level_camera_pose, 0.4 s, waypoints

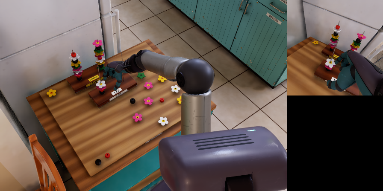R -121 999 793, -30 93 -22, -66 -4 75, 38, tips 15 11 124, 15 83 125, 7 44 72, -10 40 64, -21 39 57. Base. Camera 1141, 2 81 59, 100 -2 0
R470750448470593478434496575038t500500500i500500500m500500500r500500500l500500500 B500500500

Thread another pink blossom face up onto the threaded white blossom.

R497768426473593475425496566038m500500501r500500502l500501502
